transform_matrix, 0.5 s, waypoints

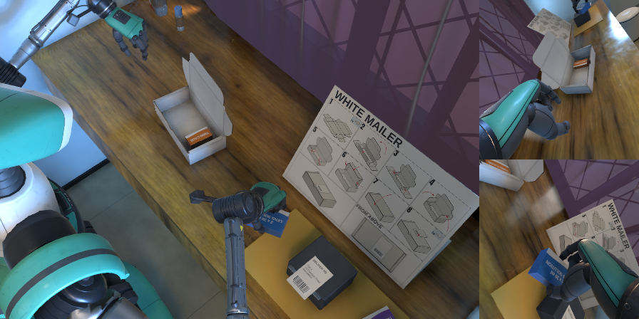R 490 -206 137, 13 -23 -96, 87 50 0, 34, tips 15 11 125, 16 76 125, 6 45 62, -10 43 56, -22 42 51. L 509 422 139, 6 -12 -99, -48 87 -13, 25, tips 15 -20 124, 15 -74 125, 6 -44 74, -10 -40 66, -22 -39 59. Base. Camera 120 -595 1185, 33 44 -84, 80 -60 0
right matrix: -0.482 0.866 0.132 0.490 0.836 0.500 -0.227 -0.206 -0.263 0.001 -0.965 0.137; gripper: 0.034; thumb: 0.015 0.011 0.125; index: 0.016 0.076 0.125; middle: 0.006 0.045 0.062; ring: -0.010 0.043 0.056; little: -0.022 0.042 0.051
left matrix: -0.876 -0.478 0.057 0.509 -0.482 0.868 -0.121 0.422 0.009 -0.133 -0.991 0.139; gripper: 0.025; thumb: 0.015 -0.020 0.124; index: 0.015 -0.074 0.125; middle: 0.006 -0.044 0.074; ring: -0.010 -0.040 0.066; little: -0.022 -0.039 0.059
base: 0.000 0.000 0.000

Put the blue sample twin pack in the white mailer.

right matrix: -0.788 0.576 0.217 0.499 0.556 0.817 -0.150 -0.008 -0.264 0.002 -0.965 0.135; gripper: 0.019; thumb: 0.016 0.030 0.122; index: 0.017 0.058 0.122; ring: -0.011 0.043 0.056; little: -0.021 0.041 0.051
left matrix: -0.876 -0.478 0.057 0.509 -0.482 0.868 -0.121 0.422 0.008 -0.134 -0.991 0.139; little: -0.022 -0.039 0.060
